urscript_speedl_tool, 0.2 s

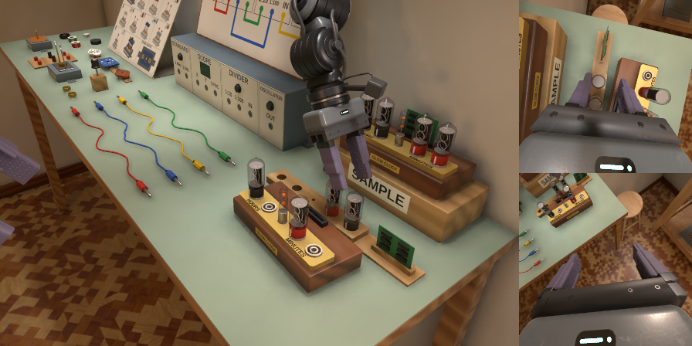R -244 249 340, 63 76 14, 19 2 -98, 94. L 152 396 601, 29 87 -40, -81 0 -58, 47. Base. Camera 1381, 0 54 84, 100 0 0

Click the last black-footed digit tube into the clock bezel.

speedl(in_tool([0.000, 0.000, 0.000, 0.00, 0.00, 0.00]), a=5) # right
rq_move(0) # right
speedl(in_tool([0.015, -0.055, 0.027, 0.01, -0.01, -0.02]), a=5) # left
rq_move(126) # left
set_base([0.000, 0.000, 0.00])
